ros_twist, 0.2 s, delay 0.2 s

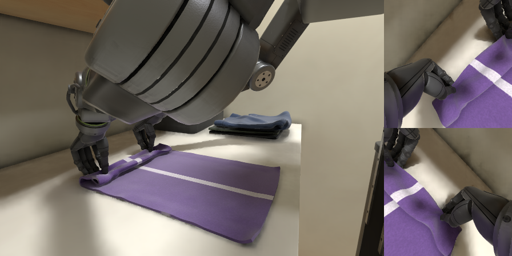R 496 17 17, -17 7 -98, 98 15 -16, 0, tips 13 27 104, 17 40 105, 4 40 106, -11 38 103, -24 40 92. L 503 173 16, -17 -5 -98, -97 19 16, 0, tips 13 -26 104, 18 -39 104, 3 -38 106, -11 -38 102, -24 -40 92. Base. Camera 97 481 220, 45 -86 -22, -89 -46 -1

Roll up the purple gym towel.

right_twist: {linear: {x: -0.001, y: -0.001, z: 0.024}, angular: {x: 0.06, y: -0.34, z: -0.04}}
right_gripper: {position: 0.000}
right_thumb: {thumb_x: 0.000, thumb_y: 0.008, thumb_z: 0.000}
right_index: {index_x: 0.000, index_y: 0.000, index_z: 0.000}
right_middle: {middle_x: 0.000, middle_y: 0.000, middle_z: 0.000}
right_ring: {ring_x: 0.000, ring_y: 0.000, ring_z: 0.000}
right_little: {little_x: 0.000, little_y: 0.000, little_z: 0.000}
left_twist: {linear: {x: 0.000, y: 0.002, z: 0.024}, angular: {x: -0.03, y: -0.34, z: 0.04}}
left_gripper: {position: 0.000}
left_thumb: {thumb_x: 0.000, thumb_y: 0.000, thumb_z: 0.000}
left_index: {index_x: 0.000, index_y: 0.000, index_z: 0.000}
left_middle: {middle_x: 0.000, middle_y: 0.000, middle_z: 0.000}
left_ring: {ring_x: 0.000, ring_y: 0.000, ring_z: 0.000}
left_little: {little_x: 0.000, little_y: 0.000, little_z: 0.000}
cmd_vel: {linear: {x: 0.000, y: 0.000}, angular: {z: 0.00}}
